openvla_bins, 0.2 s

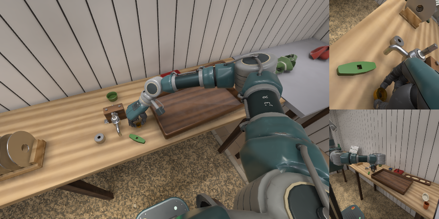R -125 70 648, 0 61 79, -93 29 -22, 10, tips 15 29 124, 16 64 125, 7 43 66, -10 41 58, -21 40 53. Base. Head -21 52. Camera 579, 0 -61 -79

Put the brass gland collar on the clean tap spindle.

123 114 108 129 120 118 0 128 128 128 128 128 128 128 128 127 128 128 128 128 128 127 128 128 128 128 128
